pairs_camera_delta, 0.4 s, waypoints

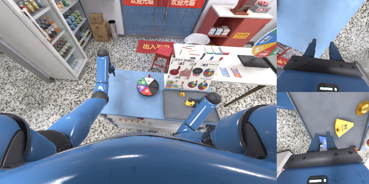R 444 136 740, 4 44 90, 16 -89 43, 25. L -244 -151 832, 0 50 87, -97 23 -13, 44. Base. Camera 809, 0 -50 -87

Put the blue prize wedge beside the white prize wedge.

R: position x=+82 y=+41 z=+4 rotation rx=-3.3 ry=-1.6 rz=+0.9 | L: position x=+0 y=+0 z=+0 | base forward=+0 left=+0 turn_left=+0.0
